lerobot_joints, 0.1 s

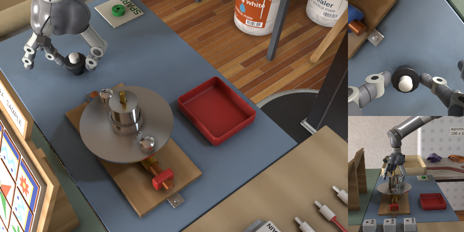R joints 18 60 -21 60 0 74 -9, 691 -334 878, 0 0 -100, 65 -76 0, 48, tips 0 -37 175, 30 97 176, 0 34 178, -30 97 176. Torso joints 757. Camera 890 298 1515, -36 -47 -80, -80 60 0
{"j1.pos": 17.7, "j2.pos": 60.2, "j3.pos": -20.6, "j4.pos": 60.4, "j5.pos": -0.3, "j6.pos": 73.6, "j7.pos": -9.0, "grip.pos": 31, "thumb_x.pos": 0.0, "thumb_y.pos": -37.4, "thumb_z.pos": 175.3, "index_x.pos": 30.3, "index_y.pos": 97.0, "index_z.pos": 175.8, "middle_x.pos": 0.0, "middle_y.pos": 33.7, "middle_z.pos": 177.9, "ring_x.pos": -30.3, "ring_y.pos": 97.1, "ring_z.pos": 175.8, "t1.pos": 756.9}

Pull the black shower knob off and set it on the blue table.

{"j1.pos": 17.7, "j2.pos": 60.0, "j3.pos": -20.6, "j4.pos": 60.3, "j5.pos": -0.5, "j6.pos": 74.0, "j7.pos": -9.3, "grip.pos": 39, "thumb_x.pos": 0.0, "thumb_y.pos": -42.7, "thumb_z.pos": 175.3, "index_x.pos": 30.3, "index_y.pos": 113.0, "index_z.pos": 166.8, "middle_x.pos": 0.0, "middle_y.pos": 39.9, "middle_z.pos": 177.9, "ring_x.pos": -30.3, "ring_y.pos": 113.0, "ring_z.pos": 166.8, "t1.pos": 756.9}
